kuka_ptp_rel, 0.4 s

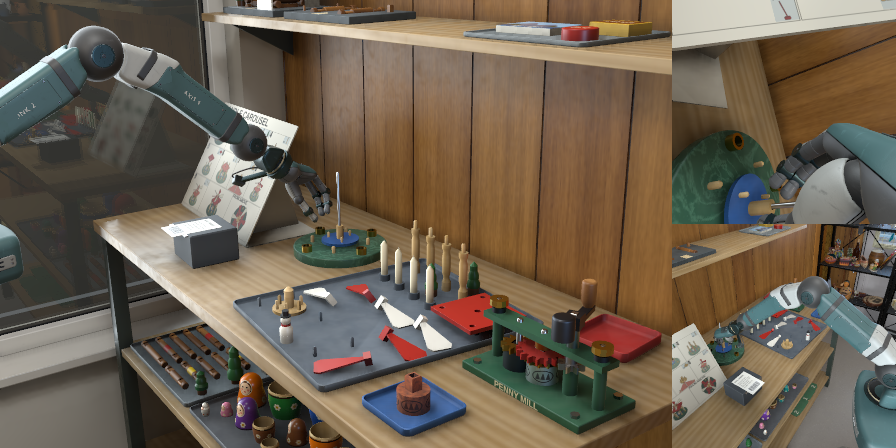R joints 19 52 79 -1 -34, 755 -245 95, 16 -41 -90, 98 14 12, 25, tips 15 27 124, 23 67 126, 7 67 125. Torso joints 637. Base. Camera -561 -1386 637, 73 61 -31, 63 -78 -3

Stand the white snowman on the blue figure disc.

PTP_REL {A1 5.77, A2 -10.46, A3 19.31, A4 -7.10, A5 10.56}
